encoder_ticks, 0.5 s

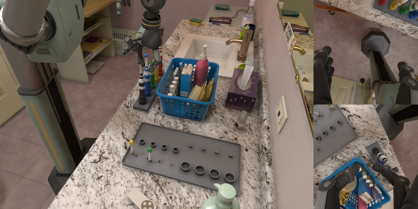R joints 139 35 -124 112 -73 42 22, 460 -191 264, -11 5 -99, -74 67 12, 25, tips 0 -22 145, 23 102 129, 0 21 146, -23 103 129. L joints 159 49 -107 140 -80 56 -91, 301 206 345, 0 0 -100, 0 -100 0, 126, tips 0 76 145, 23 -74 147, 0 -74 147, -23 -74 147. Torso joints 760. Base. Camera 539 -893 670, -5 76 -64, 100 6 0
3631,2449,635,3320,1220,2522,2300,25,0,-22,145,23,102,129,0,21,146,-23,103,129,3856,2609,827,3639,1140,2683,1010,126,0,76,145,23,-74,147,0,-74,147,-23,-74,147,760,0,0,2048

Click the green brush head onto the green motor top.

3656,2641,514,3286,1150,2397,2424,25,0,-22,145,23,102,130,0,21,146,-23,103,129,3855,2609,827,3641,1142,2681,1013,126,0,76,145,23,-74,147,0,-74,147,-23,-74,147,761,0,0,2048
